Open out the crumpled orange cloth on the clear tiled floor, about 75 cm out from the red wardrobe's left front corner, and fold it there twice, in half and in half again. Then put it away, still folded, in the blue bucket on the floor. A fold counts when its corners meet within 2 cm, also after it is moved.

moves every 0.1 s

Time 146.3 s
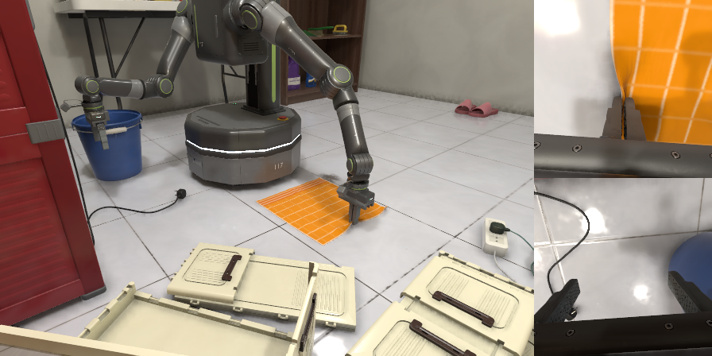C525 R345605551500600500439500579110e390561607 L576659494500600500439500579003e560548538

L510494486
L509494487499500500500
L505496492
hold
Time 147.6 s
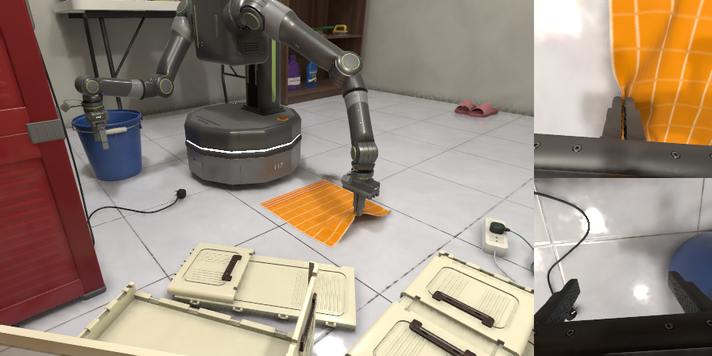C525 R345605551500600500439500579110e390561607 L577646492501600500439501579003e567538538

L487462517501500499500
L483465521
L481469524502500499500
L479472527502501499500
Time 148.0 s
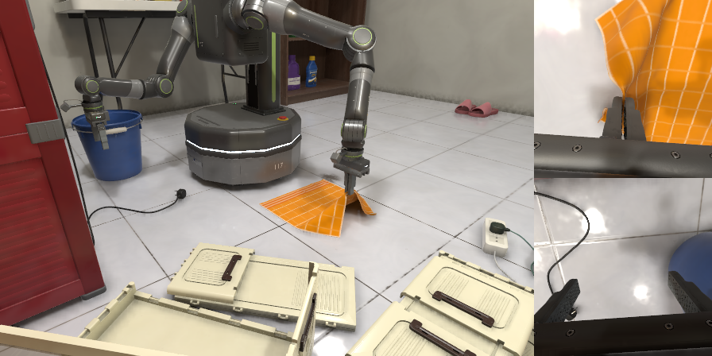C525 R345605551500600500439500579110e390561607 L569632502503600502439500579003e577519541

L477477529502502500500
L476482531502502501500
L475488532502501501500
L474493534502501501500
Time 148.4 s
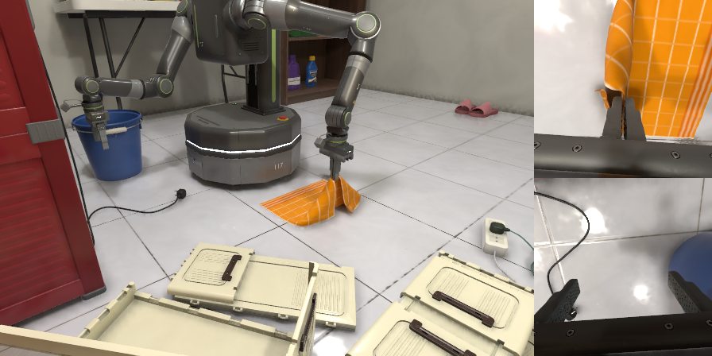C525 R345605551500600500439500579110e390561607 L560625514503600504441498581003e581509544

L473497535501501502500
L474501534500501503500
L475507533500500503500
L475512533499499503500
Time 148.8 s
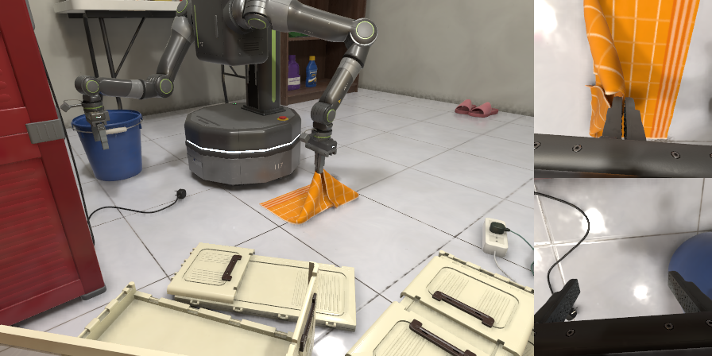C525 R345605551500600500439500579110e390561607 L547627530499600505442495581003e582513556

L475517531498498503500
L477521529498498502500
L480525527498498501500
L482528524498498500500
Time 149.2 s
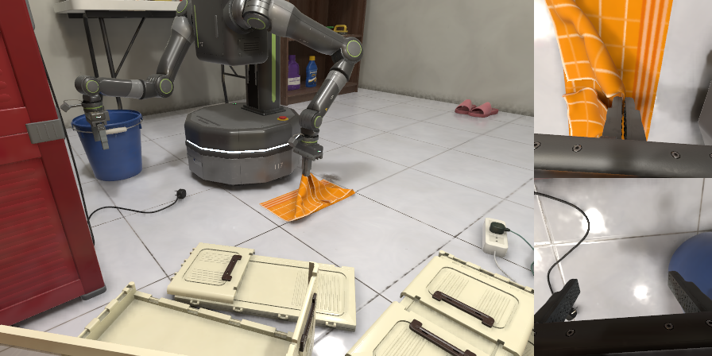C525 R345605551500600500439500579110e390561607 L538635541496600502440496580003e576528577

L486529520499498499500
L488529515499499498500
L492529511499500498500
L494529508499501498500
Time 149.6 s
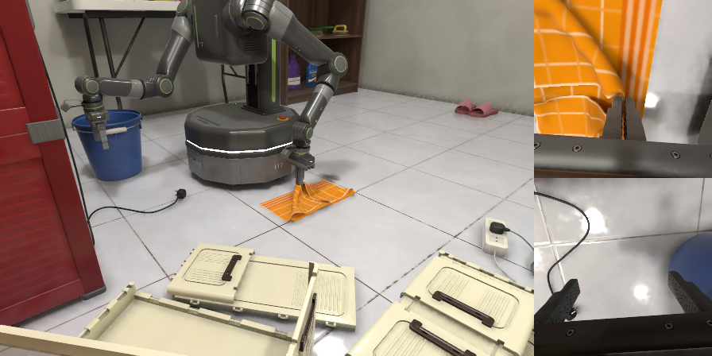C525 R345605551500600500439500579110e390561607 L533650549498600500438499579003e566541588

L495526507499501497500
L496522505
L498512503500500499500
L499503501
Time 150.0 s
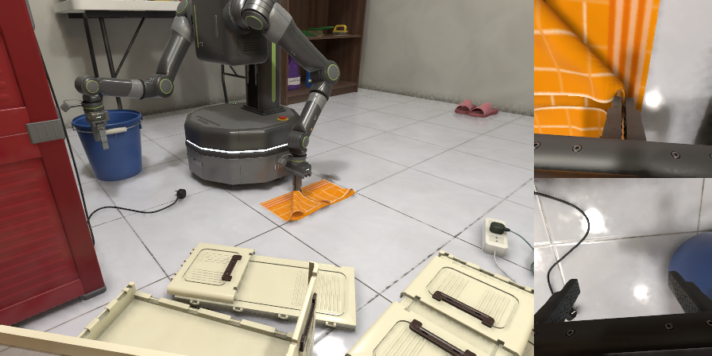C525 R345605551500600500439500579110e390561607 L531658551501600500439501579003e559549590

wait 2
L500500500500500500540
L500500500500500500540
L500499500500500500540
L500499500499500500540
L501500500499500500540
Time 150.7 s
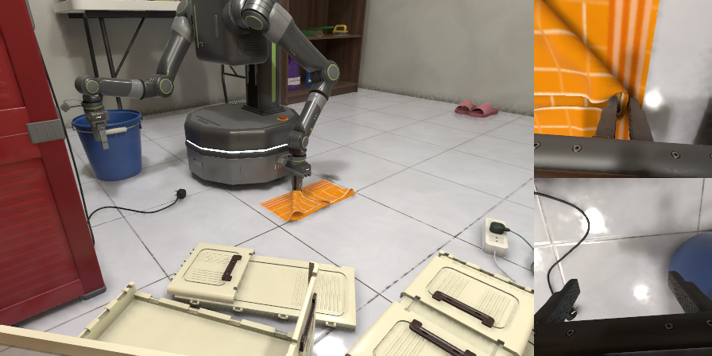C525 R345605551500600500439500579110e390561607 L531658551501600499439501579020e559549590

L500500500500500500531
hold
hold
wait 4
L501498500
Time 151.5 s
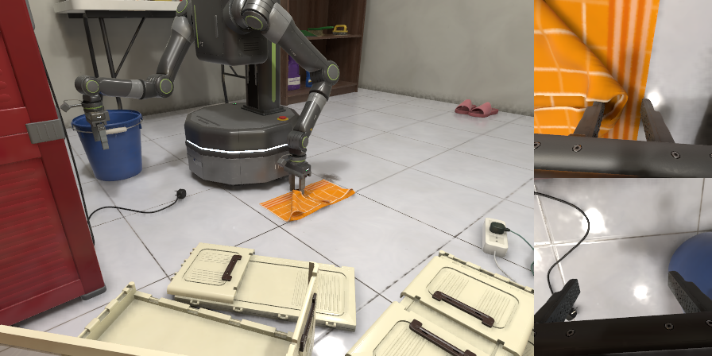C525 R345605551500600500439500579110e390561607 L531658551501600500439501579044e559549590

L502489498500498500500
L504478495499496501500
L509470486499492501500
L514469477500486501500
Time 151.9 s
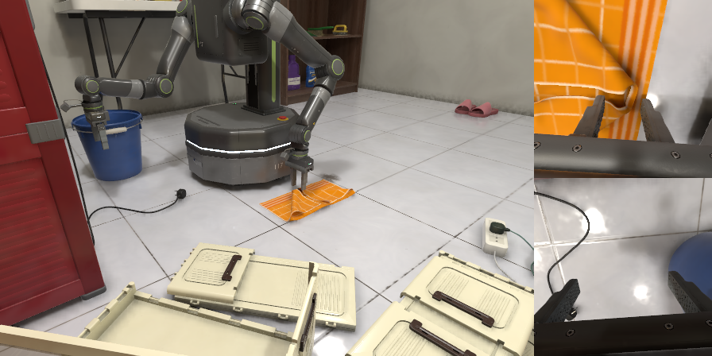C525 R345605551500600500439500579110e390561607 L533650548500600499434501575044e565543588

L520479469500476500500
L524491464500468500500
L525498462500466500500
L523499464500467500500
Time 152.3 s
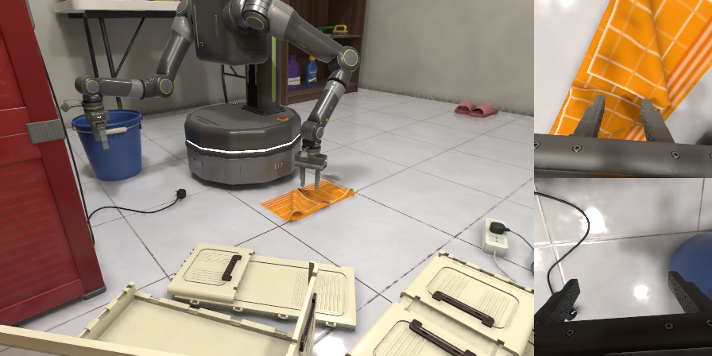C525 R345605551500600500439500579110e390561607 L543644533500600500409501540044e573535571

L517499473500474500500
L512499482500483500500
L506499491499491500500
hold
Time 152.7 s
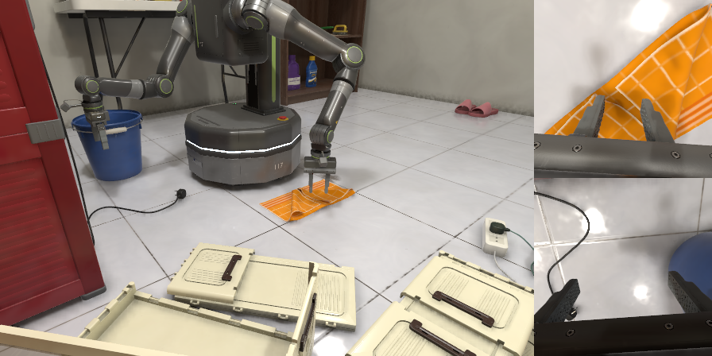C525 R345605551500600500439500579110e390561607 L549644524500600500401500513044e575533562

hold
hold
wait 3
L500500501
hold
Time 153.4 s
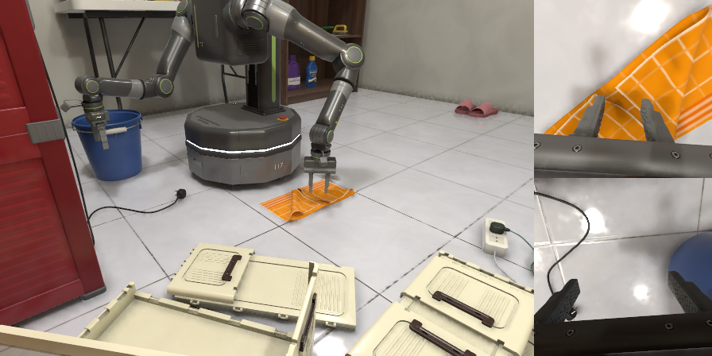C525 R345605551500600500439500579110e390561607 L549644524501600500401501513044e575533563

hold
L500499500
hold
L500500500500498500496
L500502500500493500500
L499504499500487501500
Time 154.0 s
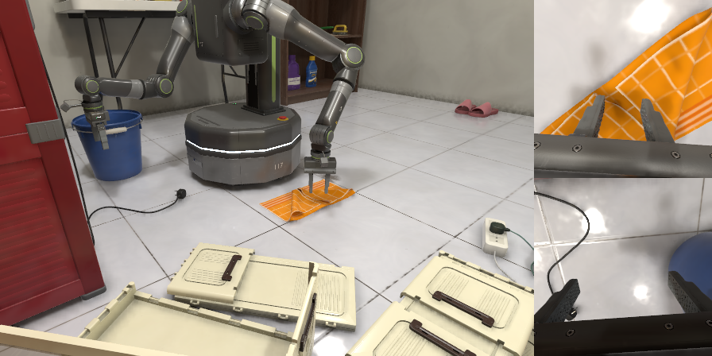C525 R345605551500600500439500579110e390561607 L549644524501600500400501510044e574534563

L499505499500482501500
L499507499500478500500
L499507499500477500500
L498507499500477501500
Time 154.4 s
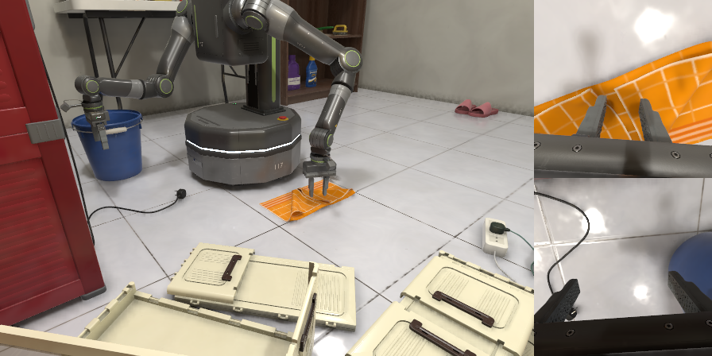C525 R345605551500600500439500579110e390561607 L548648524500600500403500477040e573536563

L499507499501478501500
L499511500501484500500
L499518500500492499500
L499519499
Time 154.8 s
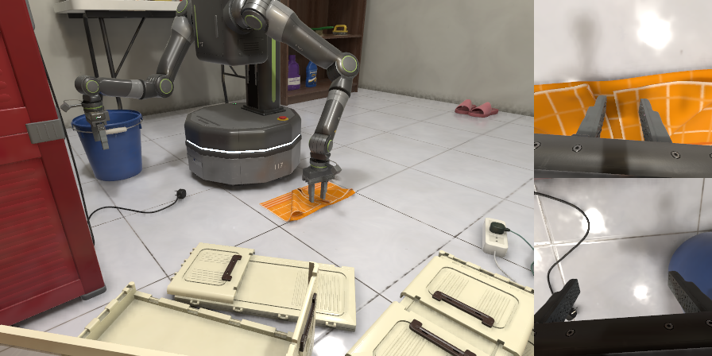C525 R345605551500600500439500579110e390561607 L547653524500600501411500454040e570542563

L500514500499499500500
L500507500
hold
L500500500
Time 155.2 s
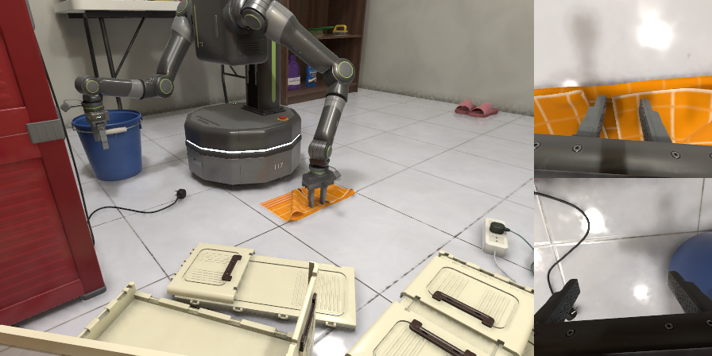C525 R345605551500600500439500579110e390561607 L547658524500600500412500453040e567545564

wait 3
L500499500500500500490
L500499500500500500490
L500499500500500500490
hold
hold
L500499500500500500490
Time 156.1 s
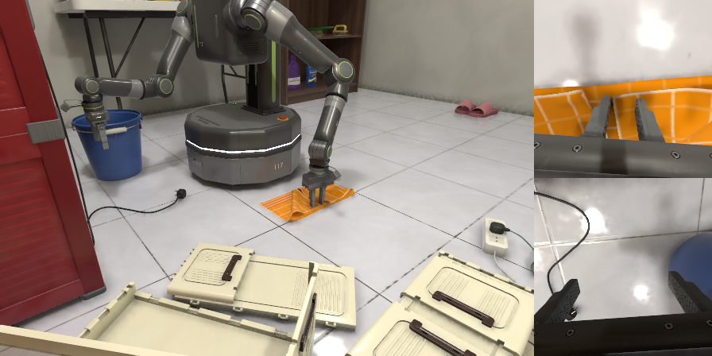C525 R345605551500600500439500579110e390561607 L547658524500600500412500453030e567545564

L500499500500500500490
L500499500500500500490
L500499500500500500490
L500499500499500500495
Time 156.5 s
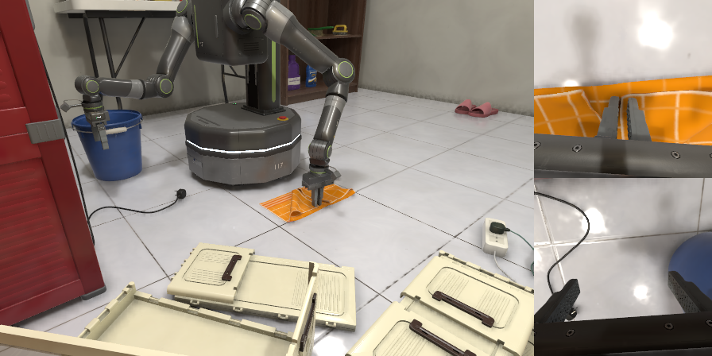C525 R345605551500600500439500579110e390561607 L547657523500600501412500453010e567545563

L500499500499500500495
L501500500
hold
L500500500
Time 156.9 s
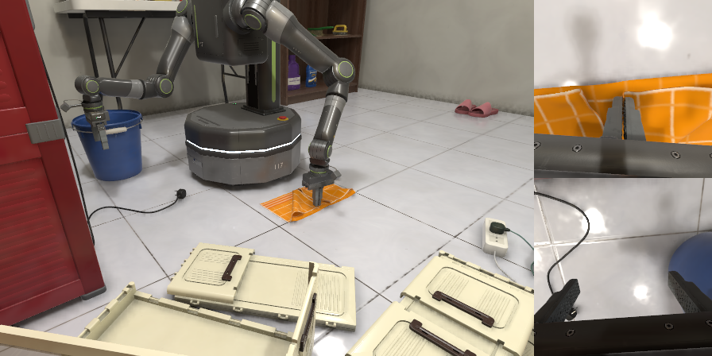C525 R345605551500600500439500579110e390561607 L548657523500600500412500453002e567545564

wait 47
L500499500
L500498500
hold
hold
hold
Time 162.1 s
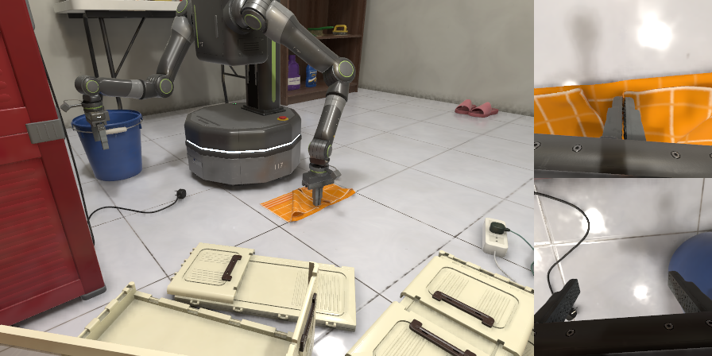C525 R345605551500600500439500579110e390561607 L547657523500600500412500453002e567545564

L497489500501504500500
L493478501501508500500
L487470502500512500500
L481467502501515500500
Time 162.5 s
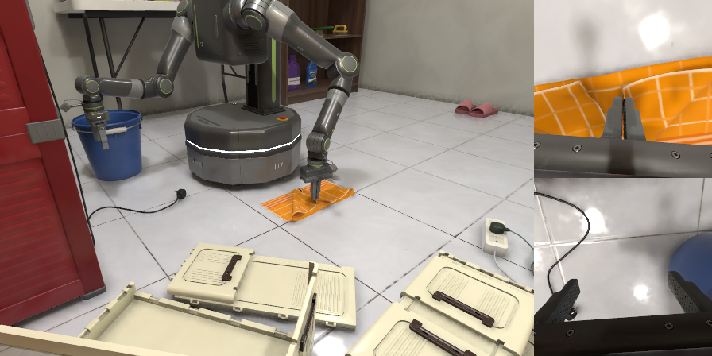C525 R345605551500600500439500579110e390561607 L544649524500600501407500463002e571539563

L474470503501519501500
L469475504500523501500
L465481504499527500500
L462487505499529500500
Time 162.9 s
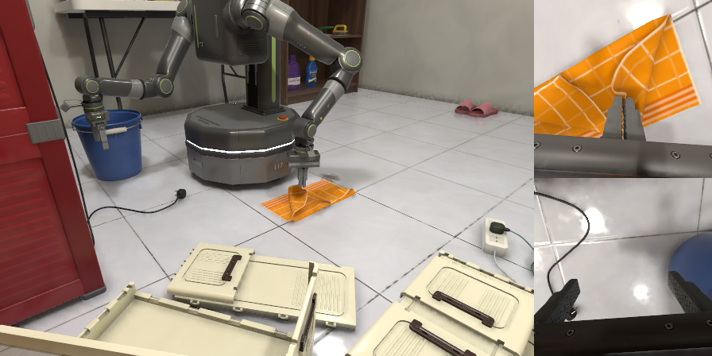C525 R345605551500600500439500579110e390561607 L531638525500600501400500497002e573537563

L461495505499530501500
L461501505499531501500
L461508504500529501500
L463515504500526501500
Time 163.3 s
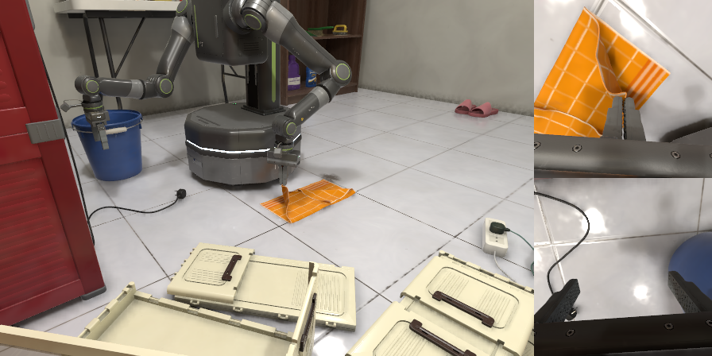C525 R345605551500600500439500579110e390561607 L516637527499600500407499537002e564549569

L467521505500522501500
L471525504500518501500
L478527503500512500500
L485527502500506499500
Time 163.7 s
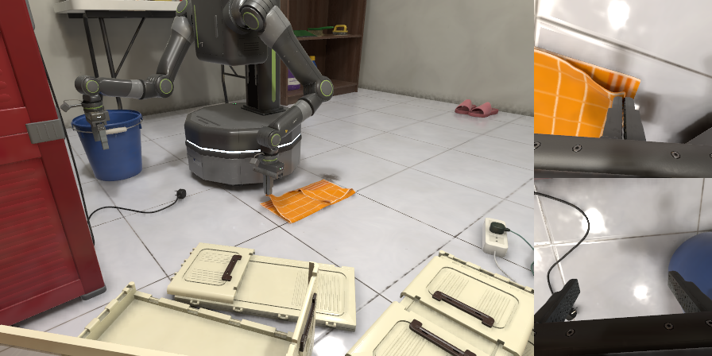C525 R345605551500600500439500579110e390561607 L501649529498600501423498564002e550562574

L491524502500504498500
L494520501500504498500
L496511501
L499503500
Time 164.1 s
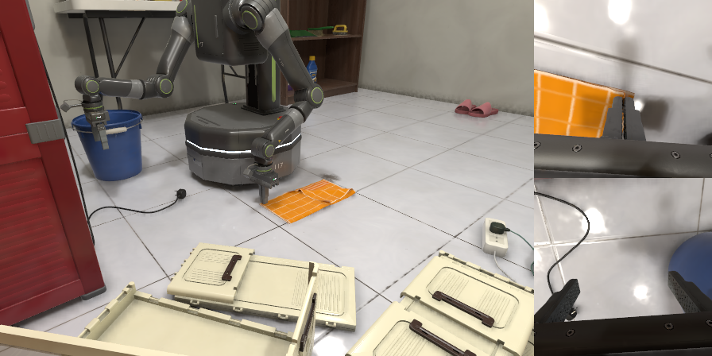C525 R345605551500600500439500579110e391561607 L498657529501600501427500568002e542567574

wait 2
L500499500500500500540
L500499500500500500540
L500500500500500500540
L500500500500500500540
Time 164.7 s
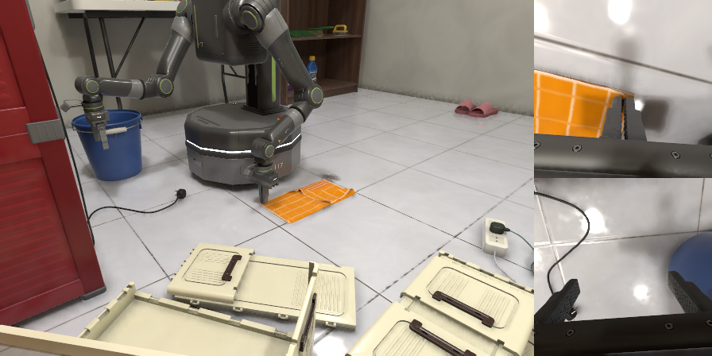C525 R345605551500600500439500579110e391561607 L498658529501600502427500568011e542567574

L500499500499500500540
L500499500
hold
hold
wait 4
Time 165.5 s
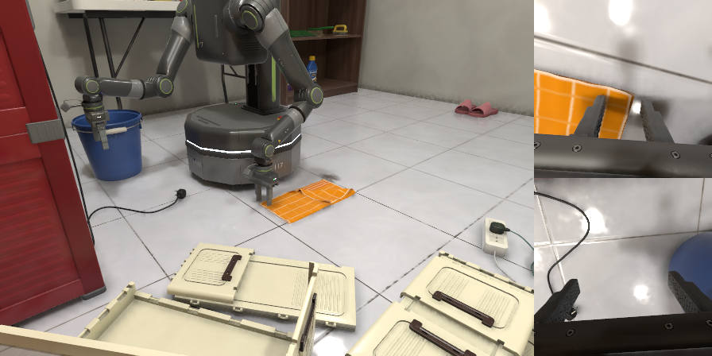C525 R345605551500600500439500579110e391561607 L498658529501600501427500568043e542567575

L501498500
L505489500500499501500
L511478500500497501500
L520470500499493500500
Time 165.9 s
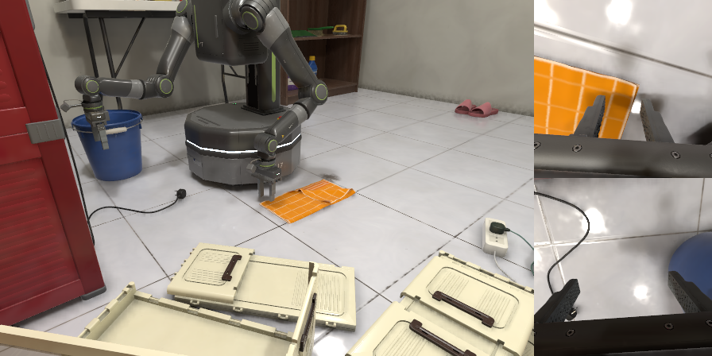C525 R345605551500600500439500579110e391561607 L501653529500600501425499567043e546564575

L528468500499487499500
L533475500500477499500
L535484501500467500500
L536491500500463501500
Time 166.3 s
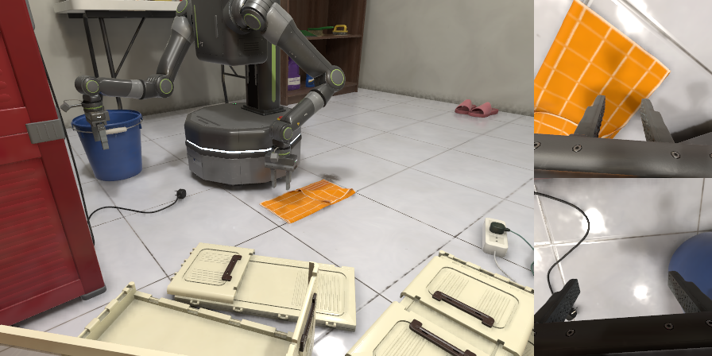C525 R345605551500600500439500579110e391561607 L516642530500600500405500531043e561552572

L536494500499463501500
L537496500499463501500
L538498501500463501500
L543501500500462500500
